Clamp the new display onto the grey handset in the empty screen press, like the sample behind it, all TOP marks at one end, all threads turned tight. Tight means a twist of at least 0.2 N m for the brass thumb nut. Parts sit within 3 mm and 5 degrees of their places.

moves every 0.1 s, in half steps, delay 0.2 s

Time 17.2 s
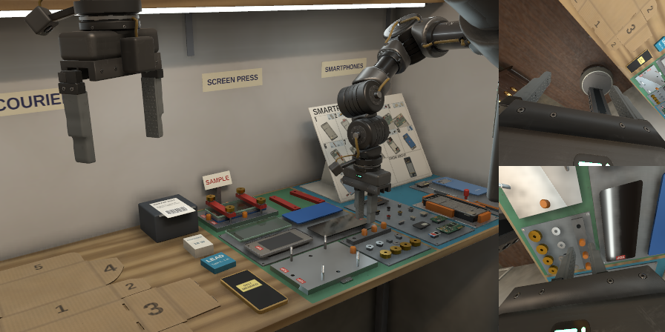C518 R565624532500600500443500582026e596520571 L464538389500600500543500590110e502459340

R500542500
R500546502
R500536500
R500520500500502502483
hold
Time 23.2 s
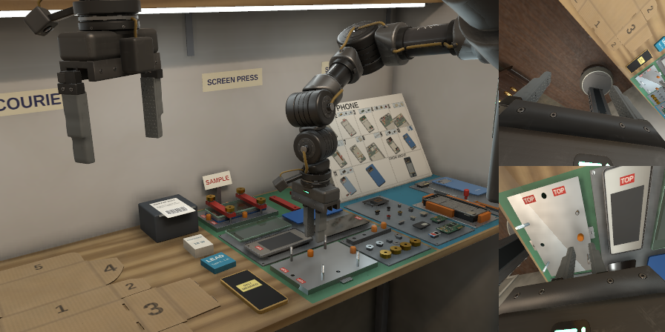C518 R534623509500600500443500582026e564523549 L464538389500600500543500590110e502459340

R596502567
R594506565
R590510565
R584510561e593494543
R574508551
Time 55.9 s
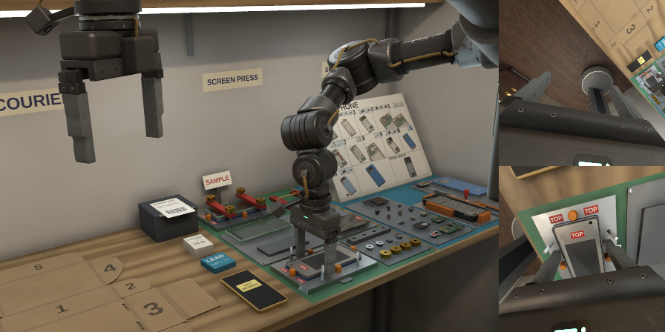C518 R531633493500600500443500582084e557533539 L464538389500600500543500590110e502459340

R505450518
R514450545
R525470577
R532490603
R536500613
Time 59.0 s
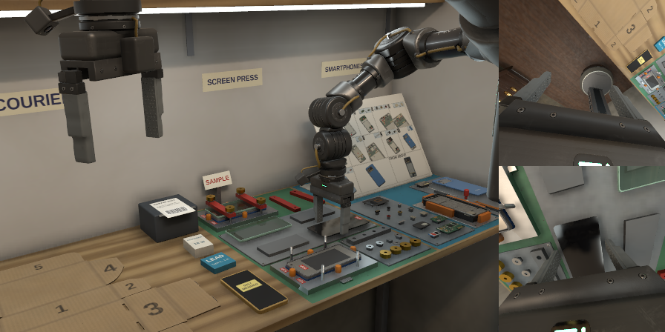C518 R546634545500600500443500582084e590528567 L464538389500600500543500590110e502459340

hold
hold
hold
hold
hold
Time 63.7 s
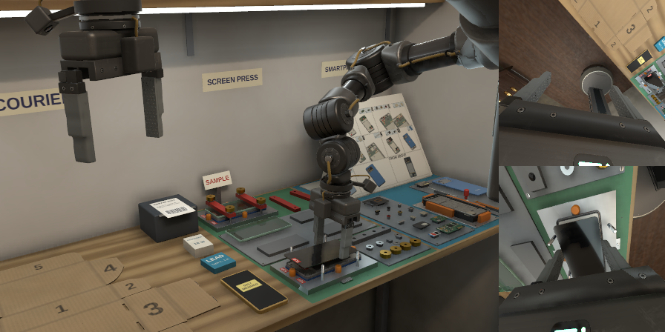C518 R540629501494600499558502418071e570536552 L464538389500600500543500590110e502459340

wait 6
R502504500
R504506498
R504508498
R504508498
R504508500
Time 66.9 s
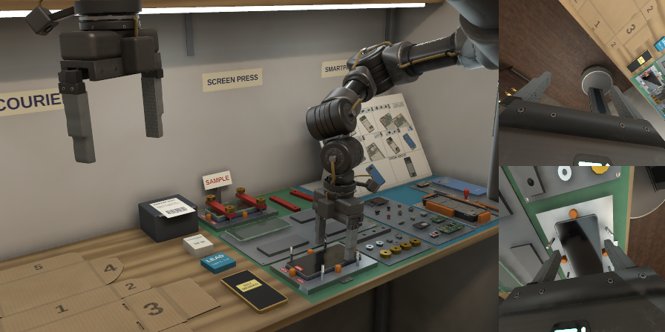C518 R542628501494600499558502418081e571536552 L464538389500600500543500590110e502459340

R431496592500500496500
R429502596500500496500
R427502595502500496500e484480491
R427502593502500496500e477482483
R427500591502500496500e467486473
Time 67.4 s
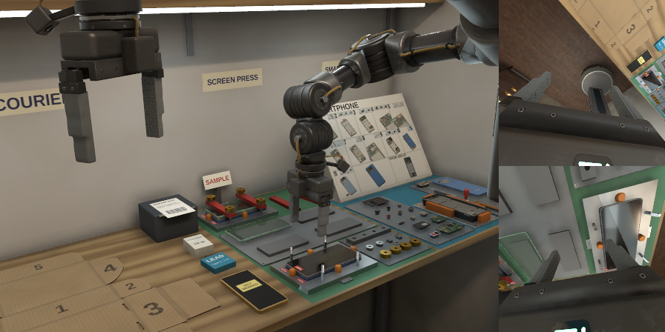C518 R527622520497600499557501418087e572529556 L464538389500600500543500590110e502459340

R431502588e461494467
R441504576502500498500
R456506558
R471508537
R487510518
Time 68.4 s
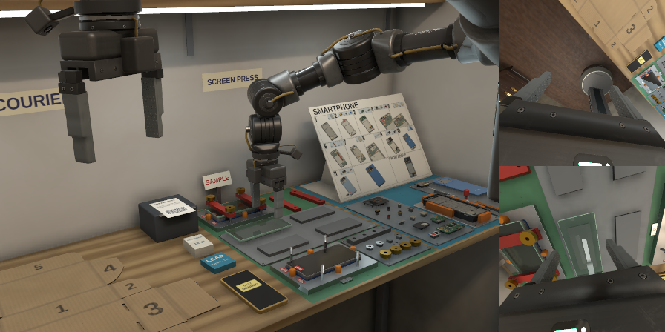C518 R506623547500600500557500418087e560528544 L464538389500600500543500590110e502459340

hold
R502508500
R502518500
R502534502
R500544500
R500544502
R500534502
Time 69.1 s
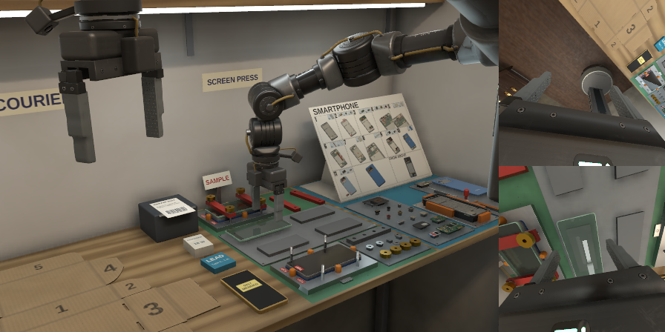C518 R506627547500600500557500418087e560530543 L464538389500600500543500590110e502459340

R502522500
R500510500500500500483
R500504500
hold
hold
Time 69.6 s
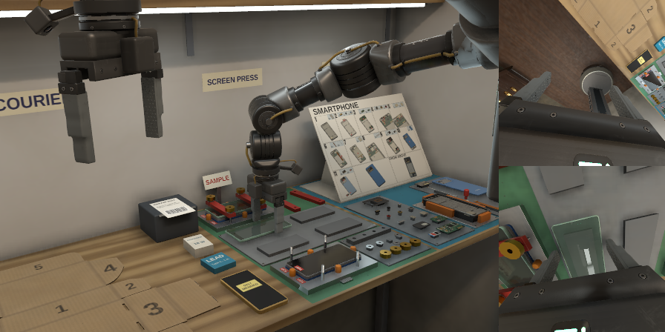C518 R506634548500600500557500418087e559535540 L464538389500600500543500590110e502459340

hold
hold
R500502500500500500494
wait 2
R500488500
R502472498
R510454488
R523446473
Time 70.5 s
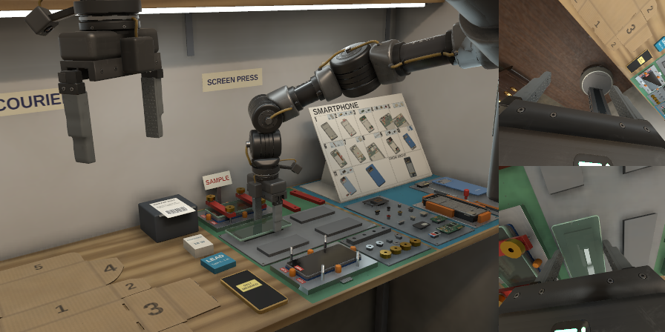C518 R506633547500600500557500418075e559534540 L464538389500600500543500590110e502459340

R538456453
R550474436e537478541
R561490422e533492533
R565496414e523498523
R571502406
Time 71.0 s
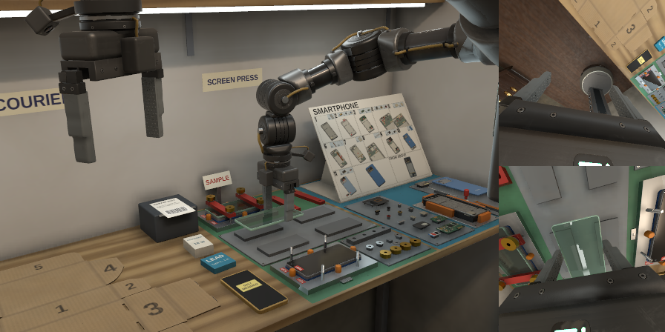C518 R514622537500600500557500418075e566527550 L464538389500600500543500590110e502459340

R578504401
R578504397e496502496
R578506401e483500483
R565516414e481506481
R550528434
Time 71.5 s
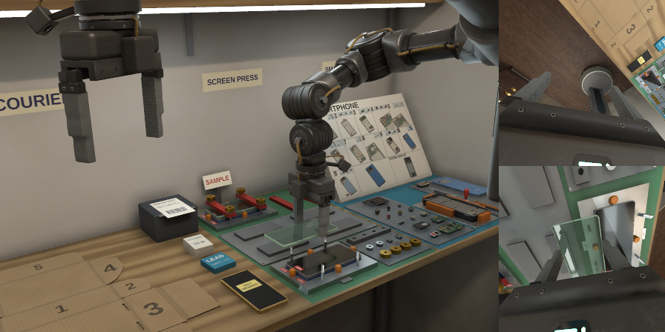C518 R532622513500600500557500418075e570528554 L464538389500600500543500590110e502459340

R531534459
R515532481
R504524494
R502514500
hold
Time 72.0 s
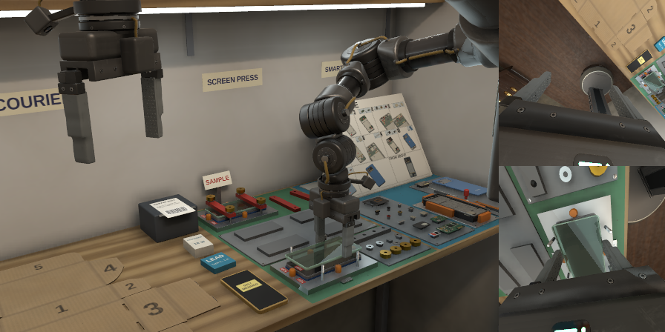C518 R542628501500600500557500418075e566533549 L464538389500600500543500590110e502459340

hold
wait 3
R500502500
R500504500
R500506500
R500508500
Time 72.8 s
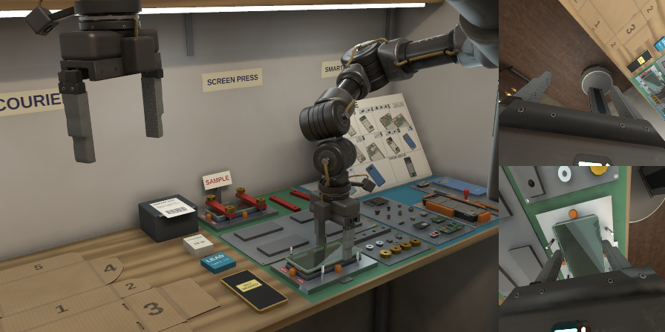C518 R542629501500600500557500418075e567534549 L464538389500600500543500590110e502459340

R500508500
R500508500
R500508500
hold
hold
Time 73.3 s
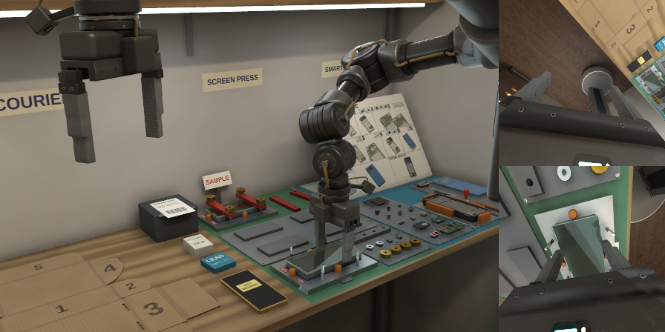C518 R542630501500600500557500418075e567535549 L464538389500600500543500590110e502459340

hold
hold
hold
R500504500500500500510
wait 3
R500502500
hold
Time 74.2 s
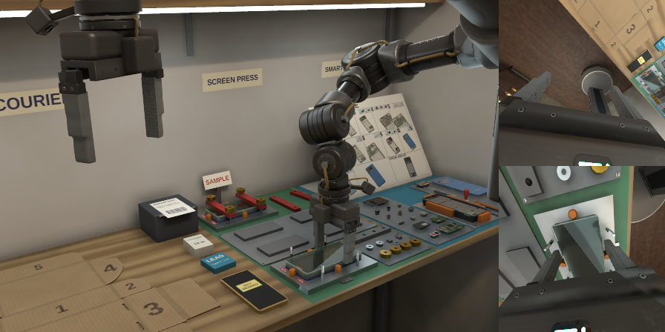C518 R542631501500600500557500418085e567535549 L464538389500600500543500590110e502459340

R500494500
R500484500
R498470512500498500460
R493458532502494500460
R486460558502484500460
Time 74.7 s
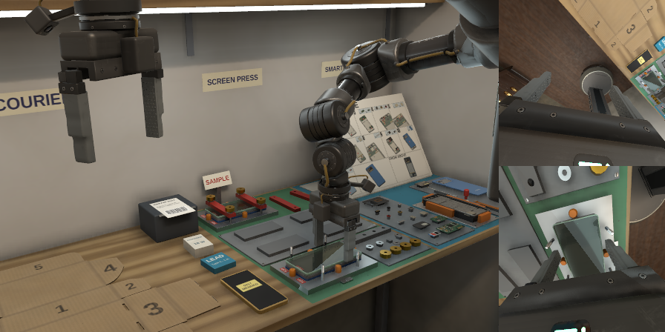C518 R542629501500600500557500418085e567534549 L464538389500600500543500590110e502459340

R481478579502472498466
R481494591502462496500
R479502593502454496500
R479502589504452498500e521474521
R481502587504452498500e513474514
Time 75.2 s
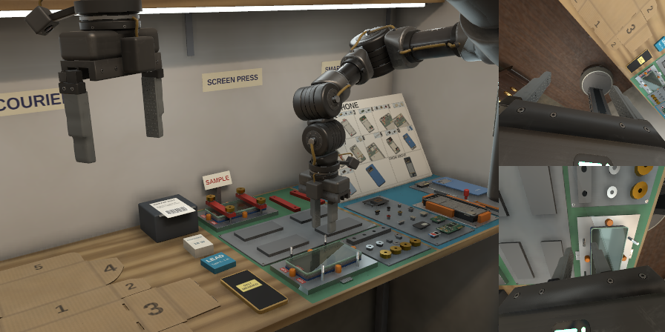C518 R538622518502600502574500433034e572526556 L464538389500600500543500590110e502459340

R479500587504450498500
R479502587506450498500
R479502585506450498500
R481502587506450498500
R479502587506450500500
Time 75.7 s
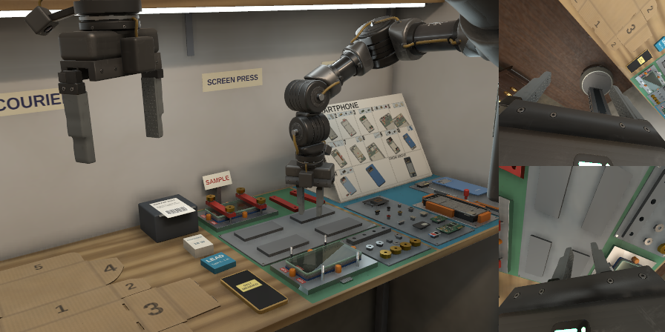C518 R533622538502600506594500466034e576521560 L464538389500600500543500590110e502459340

R479502587506450500500
R477502585506450500500
R477502585504450502500
R477502587504450502500
R477502591506450502500
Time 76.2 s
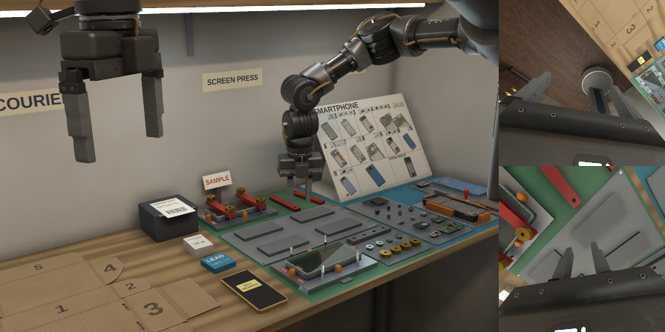C518 R527622563499599511599500513034e577518561 L464538389500600500543500590110e502459340

R475500589506454502500
R475500589504460502500e492524492
R479502581504470502500e490532490
R486508564502482502500e487532486
R491510540502490502500e487526486
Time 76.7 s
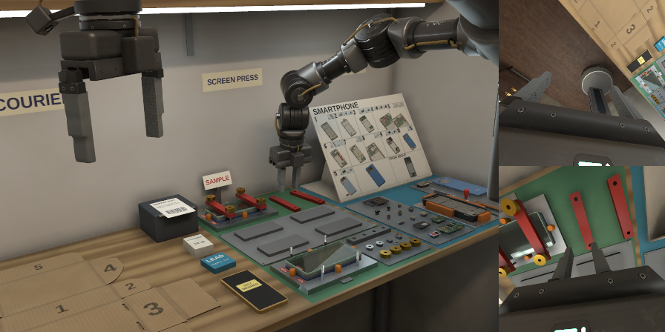C518 R521622583493599513588500548034e576520560 L464538389500600500543500590110e502459340

R495510520e492522492
hold
R500506500
hold
hold
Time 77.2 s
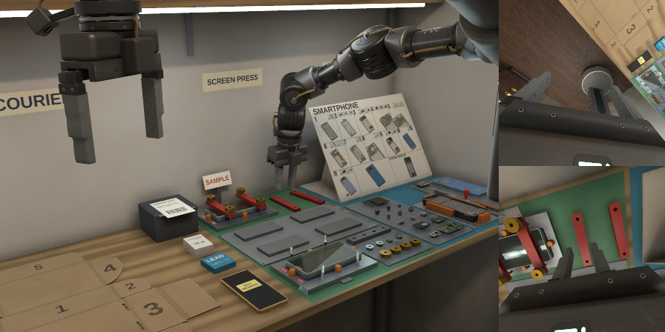C518 R519623593491599513583500556034e574526557 L464538389500600500543500590110e502459340

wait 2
R500510500
R500522500
R500542500
R500554502
R500552502
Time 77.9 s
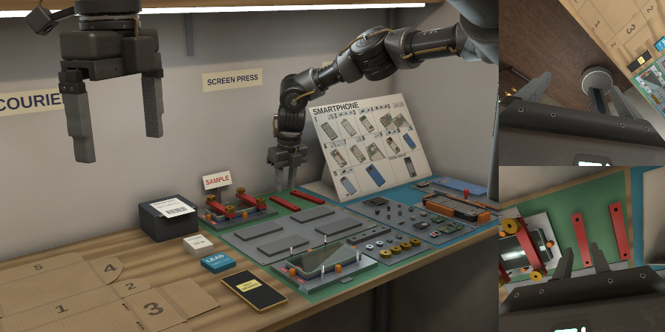C518 R519625593491599513583500555034e573528557 L464538389500600500543500590110e502459340

R498542500
R500526500
R502514500500500500483
R500504502
hold
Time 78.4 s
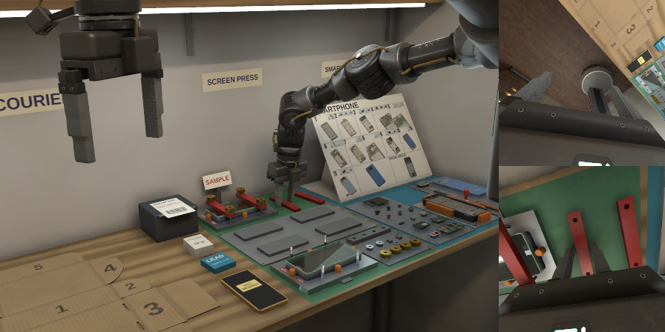C518 R519635593491599513583500556034e570538551 L464538389500600500543500590110e502459340

hold
hold
hold
R500504500500500500494
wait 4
R500490500
R500476498
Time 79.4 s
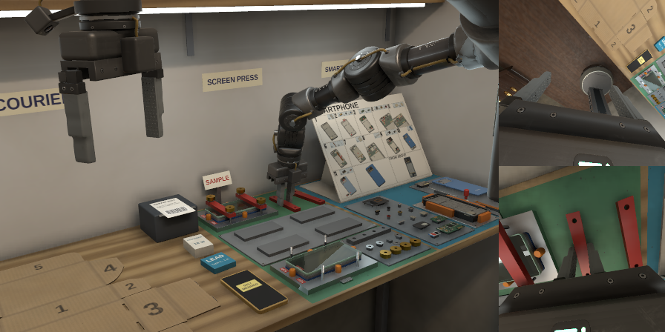C518 R519636593491599513583500555022e569538550 L464538389500600500543500590110e502459340

R500452496
R502440490
R503444464
R506460436
R507476414
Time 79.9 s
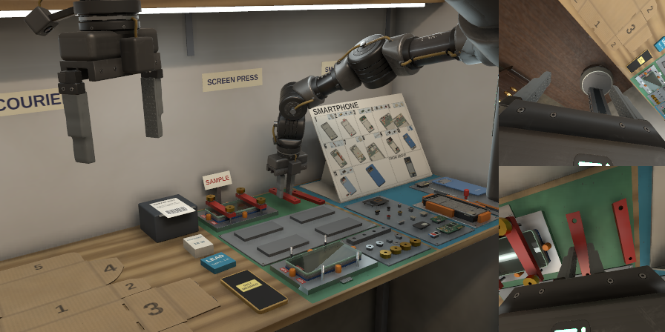C518 R519628593491599513583500555022e573530556 L464538389500600500543500590110e502459340

R507488404
R506498392
R508502384500498498500e496492498
R508502378e482494489
R508502378e479498485
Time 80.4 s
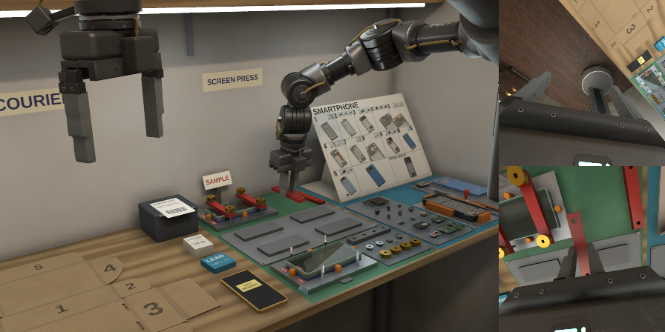C518 R520621572491599513583500555022e579522562 L464538389500600500543500590110e502459340

R508502380e475502481
R508504378e465506473
R508502378
R508502380
R508502380498498500500
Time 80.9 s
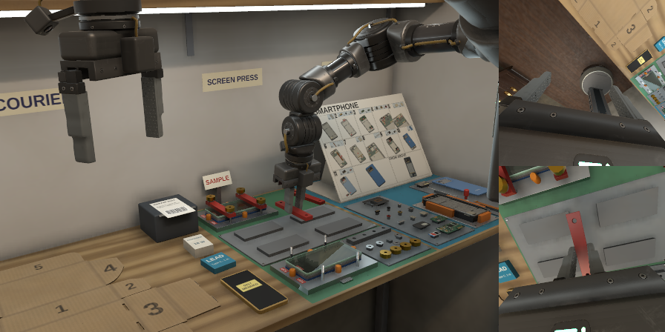C518 R522621541491599514583500556022e573522558 L464538389500600500543500590110e502459340

R508502378
R510502380e442508436
R508502384e435488426
R508504398e441486426
R505504416e456502436
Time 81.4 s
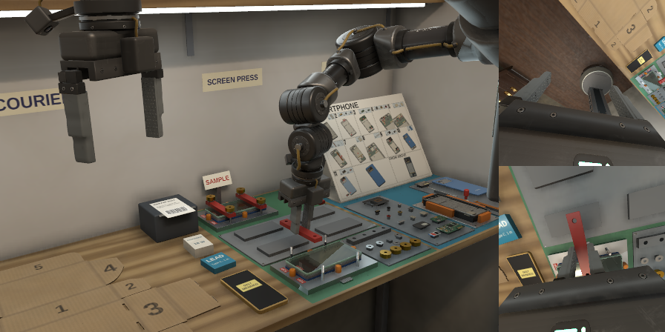C518 R525621510491599513582500557022e561525545 L464538389500600500543500590110e502459340

R506506440e472510453
R503508462e483510469
R503508482
hold
hold
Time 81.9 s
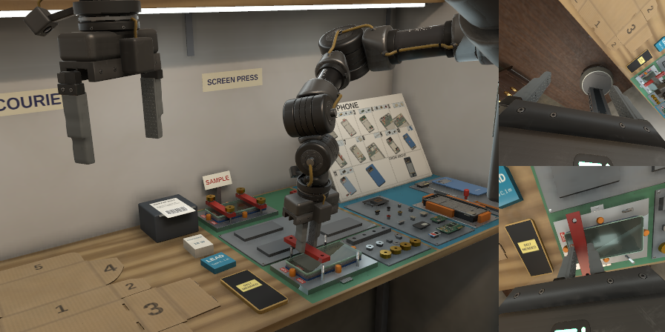C518 R526622491491599513582500557022e550525531 L464538389500600500543500590110e502459340

hold
R500502500
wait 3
R500506500
R500508500
R500512500
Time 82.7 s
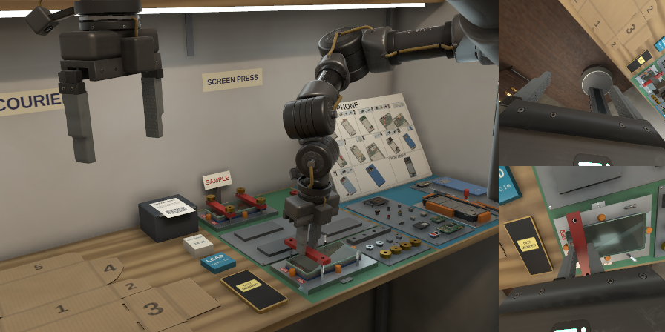C518 R526623490491599512582500557022e550525531 L464538389500600500543500590110e502459340

R500512500
R502512500
R502512500
R500512500
R500512500
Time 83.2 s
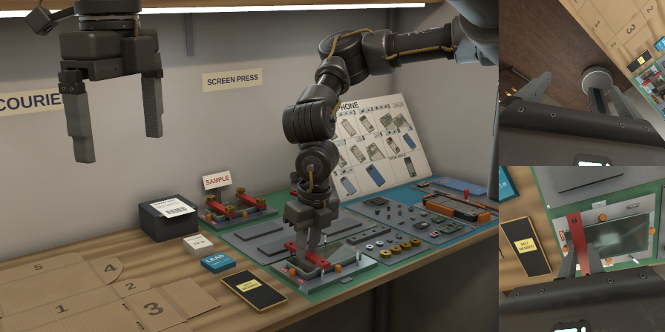C518 R526625490491599513582500557022e550527530 L464538389500600500543500590110e502459340

R500512500
R500512500
R500512500
R502510500
hold
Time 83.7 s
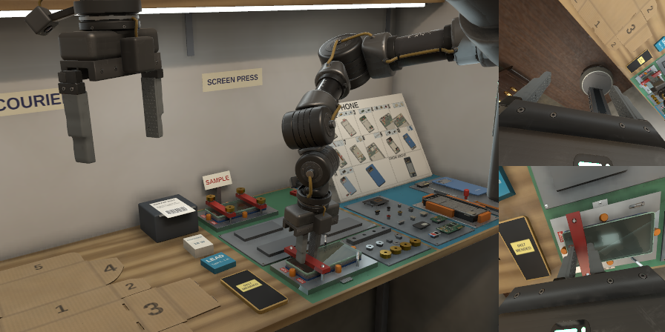C518 R526628490491599512582500557022e551529530 L464538389500600500543500590110e502459340

hold
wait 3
R500504500500500500510
hold
hold
hold
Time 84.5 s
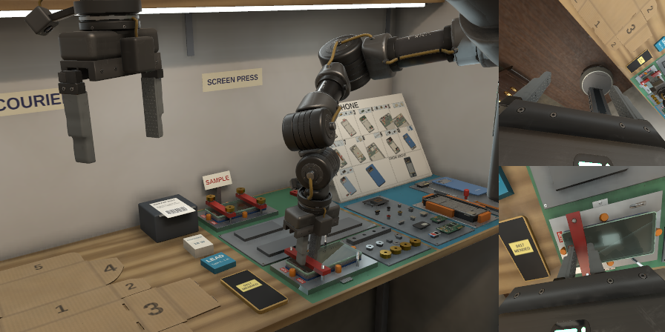C518 R526629490491599513582500557024e551530530 L464538389500600500543500590110e502459340

R500494500
R500482500
R501472518500500500533
R504468548
R505474582
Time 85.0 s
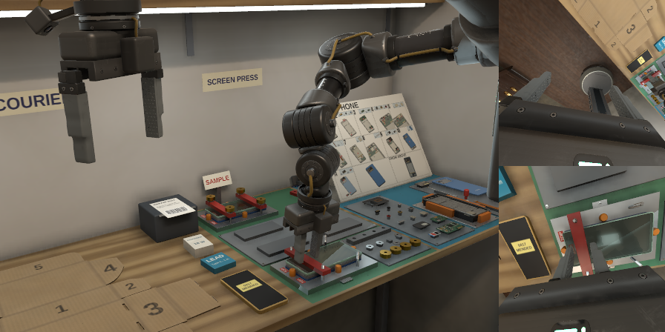C518 R526626490491599513582500557032e551529530 L464538389500600500543500590110e502459340

R508488606
R510498620500502500500
R510502622e562482570
R508502624500502500500
R508502622500502500500
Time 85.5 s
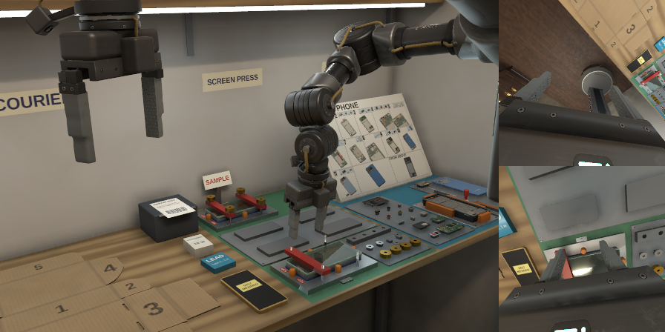C518 R528622514491599513583500556065e561523546 L464538389500600500543500590110e502459340

R510502622
R510502622500502500500
R508502624
R508502622e549490532
R508502622502502500500e537492523
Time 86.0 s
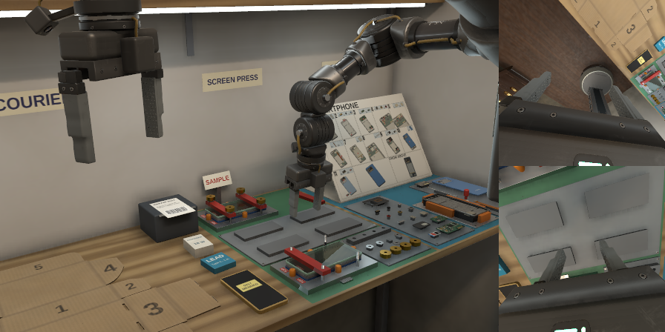C518 R530622545492599513583500555065e578520561 L464538389500600500543500590110e502459340

R508500622e533496519
R508502620500502500500e524498513
R508502622500502500500
R508502622
R508502616502502502500
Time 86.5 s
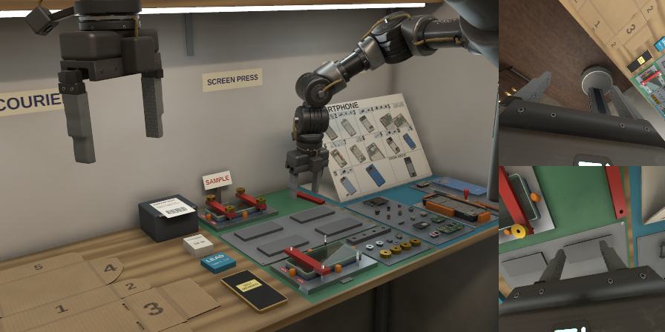C518 R531622573492599513584500554065e587518567 L464538389500600500543500590110e502459340

R506502602
R505504578
R502508548
R503510522
R500508506
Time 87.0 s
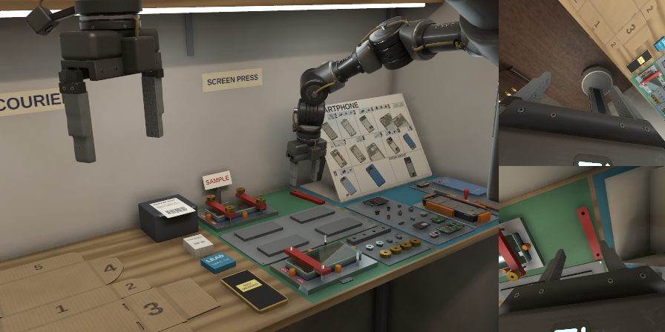C518 R533622601492599513585500553065e586522566 L464538389500600500543500590110e502459340

hold
hold
hold
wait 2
R500512500
R500522500
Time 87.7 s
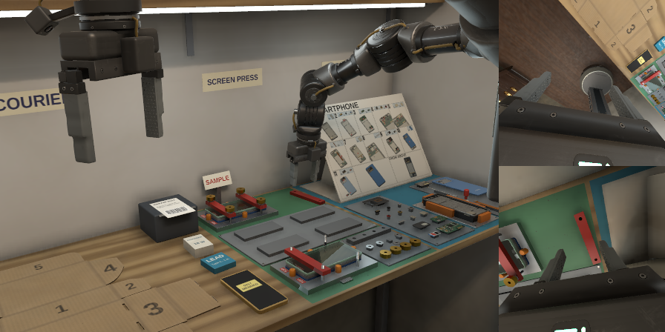C518 R534623603491599514585500553065e585523566 L464538389500600500543500590110e502459340

R500542500
R500554502
R500554502
R500542502
R500526500500500500500
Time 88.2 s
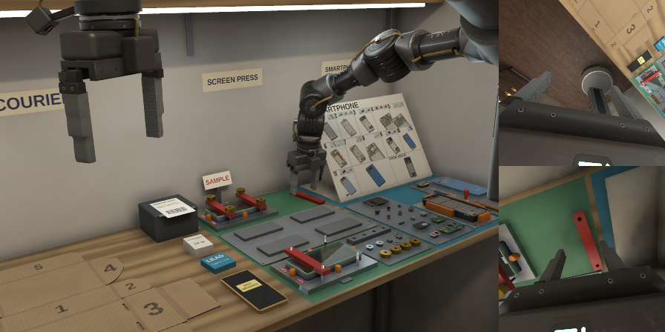C518 R533632603492599513585500553065e583529563 L464538389500600500543500590110e502459340

R500514498
hold
hold
R500504500500500500460
R500504500500500500460
R500502500500500500460
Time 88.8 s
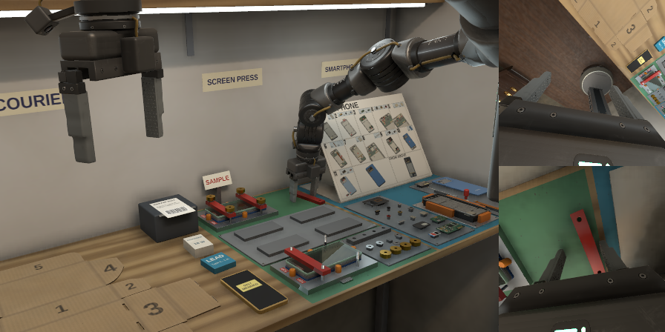C518 R533636603492599513585500553065e581535560 L464538389500600500543500590110e502459340

R500500500500500500464
hold
hold
hold
hold
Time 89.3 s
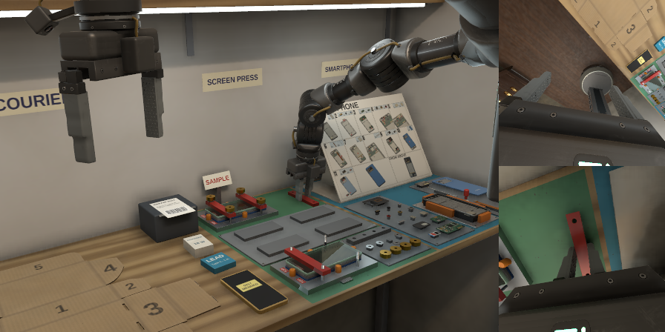C518 R533636603492599513585500553022e581535560 L464538389500600500543500590110e502459340

R500490500500500500494
R502476500
R502454498
R502442492
R503446468
R508460440
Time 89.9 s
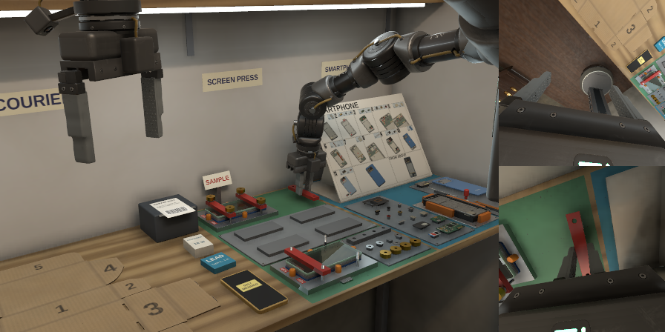C518 R533631603492599513585500553022e583530563 L464538389500600500543500590110e502459340

R511476418
R513486406
R514496394
R514500386
R514502382
